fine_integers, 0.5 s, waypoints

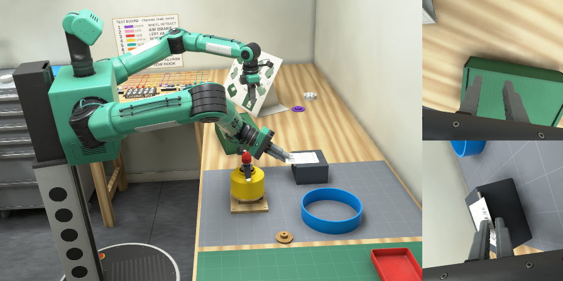R 710 -256 81, 74 -48 -47, -40 25 -88, 9. L 710 152 157, 0 0 -100, -2 -100 0, 30. Base. Camera 251 -1497 809, 14 89 -44, 98 -19 -7
71002,-25584,8135,-11260,20546,-12315,892,70966,15221,15660,-31393,253,-8,2982,0,0,0

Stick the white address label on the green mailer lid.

71143,-25586,8356,-11264,20559,-12257,0,70927,15253,15695,-31396,250,-15,2982,-1,1,2
